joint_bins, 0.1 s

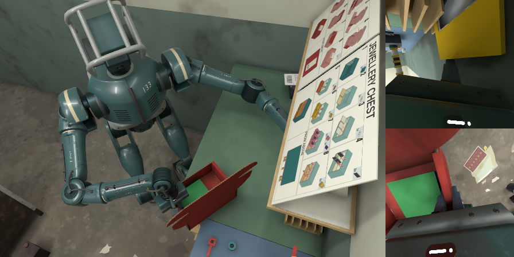R joints 75 18 -77 92 66 -94 62, 494 -25 39, 19 3 -98, 13 -99 0, 12. L joints 67 49 -59 56 80 -26 149, 741 433 128, 91 -11 -39, 25 91 32, 0. Torso joints 281. Base. Camera 882 -35 1041, -56 18 -81, 44 89 -11

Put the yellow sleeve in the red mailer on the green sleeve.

128 128 128 128 128 128 128 15 120 136 137 136 145 133 117 46 128 128 128 128
